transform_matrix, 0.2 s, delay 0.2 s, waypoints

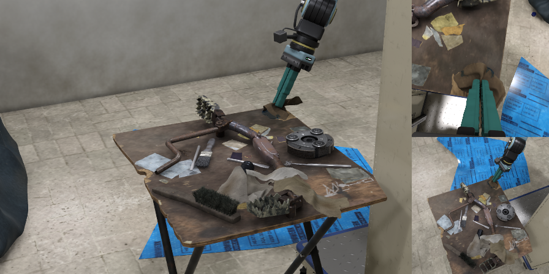R 457 -260 28, 45 4 -89, 8 -100 0, 3. Camera 1113 1072 638, -29 -85 -43, -94 34 -4
matrix: 0.888 0.081 0.452 0.457 0.073 -0.997 0.035 -0.260 0.453 0.002 -0.891 0.028; gripper: 0.003

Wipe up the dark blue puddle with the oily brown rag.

matrix: 0.888 0.081 0.452 0.457 0.073 -0.997 0.036 -0.260 0.453 0.001 -0.891 0.016; gripper: 0.005
